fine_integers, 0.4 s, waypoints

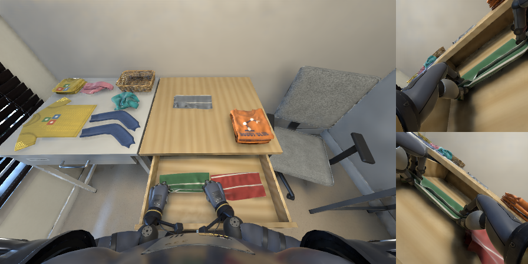R 317 -34 713, 41 24 -88, 84 28 47, 0, tips 15 40 126, 21 53 126, 3 51 126, -13 47 121, -27 49 110. L 314 147 713, 47 -2 -88, -88 3 -47, 0, tips 15 -37 126, 20 -53 126, 4 -52 126, -12 -47 122, -28 -49 109. Base. Head 0 52. Camera 125 0 1407, 61 0 -79, 0 -100 0
31689,-3356,71332,16387,23434,6524,0,1466,4004,12557,2090,5262,12631,339,5142,12575,-1254,4654,12118,-2720,4870,10955,31386,14668,71293,-19155,19905,-4962,4,1464,-3730,12575,2028,-5299,12638,401,-5171,12636,-1215,-4737,12203,-2793,-4903,10918,0,0,0,9,9085

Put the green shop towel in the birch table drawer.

31965,-3129,71458,16384,23435,6514,133,1490,3404,12457,2142,6262,12634,440,6343,12577,-1353,6368,12317,-3021,6870,11055,31469,14670,71471,-19215,19965,-4881,225,1542,-3331,12374,2080,-6302,12636,356,-6367,12639,-1315,-6337,12303,-2993,-6403,11118,-6,0,-1,-9,9080
